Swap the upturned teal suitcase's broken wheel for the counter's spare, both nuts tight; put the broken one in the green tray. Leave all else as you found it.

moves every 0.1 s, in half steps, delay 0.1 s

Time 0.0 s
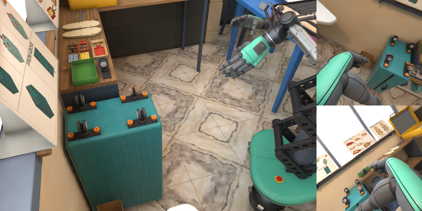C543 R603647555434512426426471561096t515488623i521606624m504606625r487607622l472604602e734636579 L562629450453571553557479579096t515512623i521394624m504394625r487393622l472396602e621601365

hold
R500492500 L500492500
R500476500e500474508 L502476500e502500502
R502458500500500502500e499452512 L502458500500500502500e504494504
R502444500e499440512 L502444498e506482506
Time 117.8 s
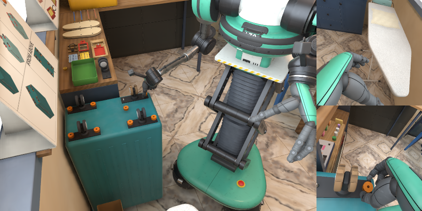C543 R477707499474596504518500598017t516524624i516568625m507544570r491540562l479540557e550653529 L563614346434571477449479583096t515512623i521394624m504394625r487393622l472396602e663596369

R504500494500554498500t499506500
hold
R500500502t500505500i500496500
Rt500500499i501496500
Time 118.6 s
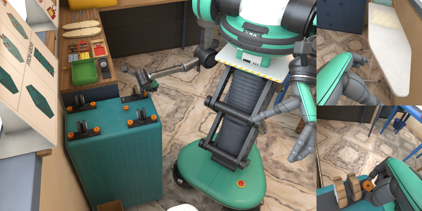C543 R477707499477597512548500587010t515528624i515564625m507543574r490540566l479539559e551658506 L563614346434571477449479583096t515512623i521394624m504394625r487393622l472396602e663596369

R498500506500418500500m500500497r500500497e525476613
R502500508500384500500m500500497r500500497l501500497
R500500508500374500500m500500497
R498500506500372500500m500500497r500500497
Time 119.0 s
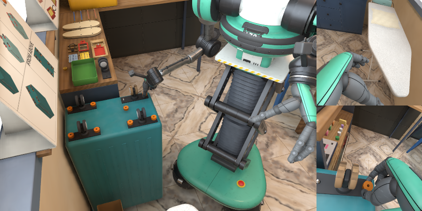C543 R477707499474597498493500600009t516529624i515563625m507543570r490540562l479539556e555654524 L563614345433571477449479583096t515512623i521394624m504394625r487393622l472396602e663596369

R496498506500370500500t499515496m500500497r500501497l500500498
R496498506500370500500e470372651
R496498504500372500500t499514496i502490497m500500498l500500498
R498498502500406500500t499507499i500496499m500500499r500499500l501500500e440392587
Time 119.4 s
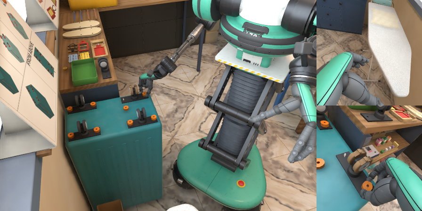C543 R477707499485597479418500557009t517528625i515562625m507544567r490540559l479539554e556634554 L563614345433571477449479583096t515512623i521394624m504394625r487393622l472396602e663596369

Rt499500500i500501500m500500501r500499501l500500501
R500500502498524500500t500499500i500501500
R502500502498582502500t499498500i500501500r500500501l500500501e559592427
R504500498500618502500t500499500i500502500e557626386
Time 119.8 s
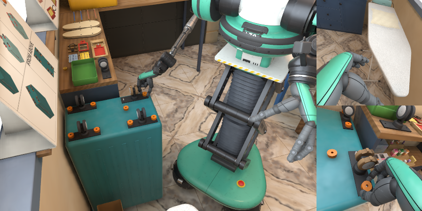C543 R477707499489597477410500544013t517526625i516563625m507544567r490539560l478539554e550623563 L563614346434571477449479584096t515512623i521394624m504394625r487393622l472396602e663596369

R504500494500628500500t501498499i500504500e509618380
R502500492500630500500t501498499e457598388
R498500494502628500500t500498499i500503500m500500502r500500502l501500502e439582388
R498498494502618500500t498500500i499502500m500499503r500501504
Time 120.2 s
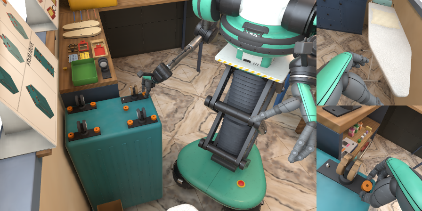C543 R477707499474596493476501597017t517523624i516567625m507544568r490540560l479539554e554645542 L563614346434571477449479583096t515512623i521394624m504394625r487393622l472396602e663596369

R498496494500606500500i499502500m499500505l501499502e484558359
R500498496500592500500t498502500i499499500m499500505r500501504l500500504e513544325
R504500496500560498500t499505500i500496500e518524361
hold
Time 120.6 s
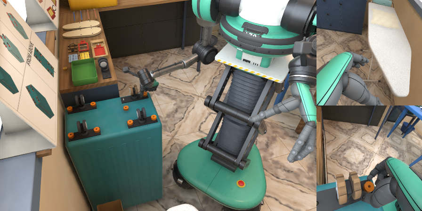C543 R476707499476597511545501590017t515524624i515569625m506543573r490540565l479539558e550657514 L563614346434571477449479583096t515512623i521394624m504394625r487393622l472396602e663596369

Rt500505500i501495500
R498500504502500500500t500504500i500495500
Rt500499500
R500500500500494500500t501504499i500497499
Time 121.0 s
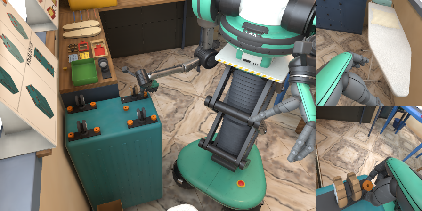C543 R477707499478597512549500587011t514527625i515564626m506543574r490541566l479539560e551658505 L563614346434571477449479584096t515512623i521394624m504394625r487393622l472396602e663596369

R498500502500454502500t501511497i501493497m500500498r500500498l500500498e503488582
R498500506500408500500t502516496i502488496m500500497r500500497l501500497e514470644
R500500508500380500500t501513497i502486496
R500500506500372498500t501514496m500500497r500500497l501501497
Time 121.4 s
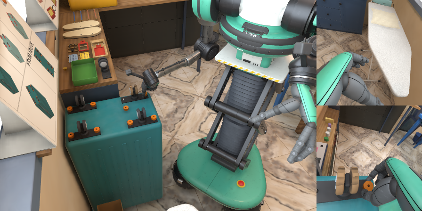C543 R477707499474597503510500599009t515529624i515563625m506543572r490541564l479539558e552656520 L563614345434571477449479583096t515512623i521394624m504394625r487393622l472396602e663596369

R500500506500372500500i502489497m500500497r500500497
R498500506500372500500m500500497l500500498e490384653
R496498506500372500500m500500497r499500497l500500498
R496498504500376500500t499512497i501492497r500500498e435360619
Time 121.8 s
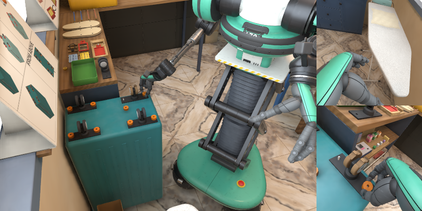C543 R477707499481597482430500571009t517528624i516562625m506543569r491541561l479540555e555639550 L563614345433571477449479584096t515512623i521394624m504394625r487393622l472396602e663596369

R498498502500416500500t499505499i500497499m500500501r500501500l500501500
R500500502498468500500t499500500i500501500r500500502l500500501
R502500502498538500500t499499500i500501500
R502500502500590500500t499498500i500501500e561602423
